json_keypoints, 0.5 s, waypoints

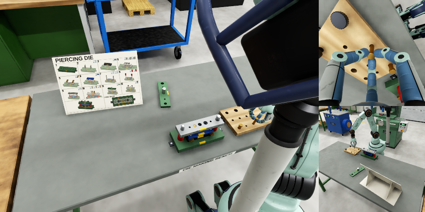R 256 -227 70, 1 -1 -100, -31 95 -1, 12, tips 0 -15 145, 11 7 144, -12 7 145. Base. Camera -116 460 759, 64 -25 -73, -34 -94 3
{"arm": {"points": [254.5, -225.8, 190.3, 261.2, -241.8, 70.5, 251.2, -211.4, 70.1], "thumb": [0.0, -15.3, 145.1], "index": [11.0, 6.6, 144.2], "middle": [-11.9, 7.1, 144.6]}, "base": [0.0, 0.0, 0.000]}

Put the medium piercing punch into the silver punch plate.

{"arm": {"points": [273.5, -183.7, 250.1, 278.2, -193.8, 130.2, 271.9, -174.8, 130.0], "thumb": [0.0, -11.6, 142.8], "index": [6.0, 3.9, 141.6], "middle": [-7.0, 4.1, 142.2]}}
